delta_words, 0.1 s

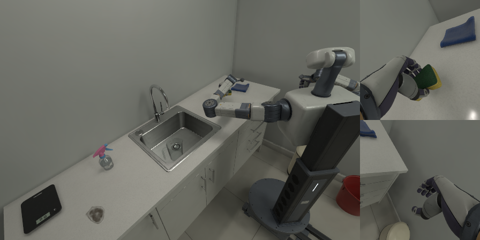R 873 713 1174, 3 99 15, 18 -15 97, 42, tips 15 18 124, 21 75 125, 4 75 125, -12 76 122, -28 77 110. L 314 744 1309, -2 98 19, 10 19 -98, 47, tips 16 -13 125, 21 -75 125, 4 -74 126, -13 -70 122, -28 -70 109. Camera 1755, -7 61 79, 99 12 0

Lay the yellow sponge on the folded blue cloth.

R right 0 tipaway 0 open 1t500500500i500500500m500500500r500500500l500500500 L right 51 down 3 away 53 tipaway 1 cw 7 close 16t499493500i500503500m500502499r500503500l500500500
